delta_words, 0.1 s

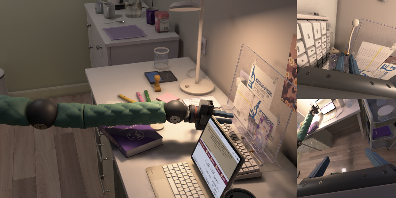R -516 623 407, 62 65 44, 37 25 -89, 110. L 302 764 1227, 99 14 -1, 14 -99 3, 15. Camera 860, 0 48 87, 100 0 0

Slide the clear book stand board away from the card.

R right 0 tipaway 0 L down 1 away 10 tipaway 0 close 15
